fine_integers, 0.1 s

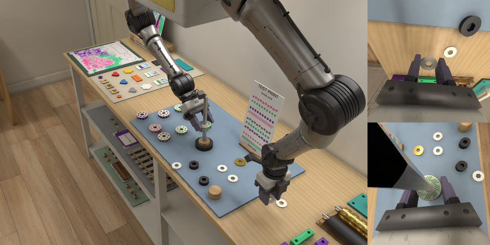R -105 -6 913, -8 74 -67, 99 11 1, 51. L -82 378 872, 0 0 -100, -99 11 0, 35. Camera 592 902 1737, -45 -68 -58, -83 55 0
-10527,-639,91316,-16109,-18081,-7270,5079,-8199,37774,87163,-20958,23384,8,3527

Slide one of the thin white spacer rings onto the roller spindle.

-10528,-643,86816,-16109,-18081,-7270,6079,-8504,33886,89663,-21059,23292,8,3211
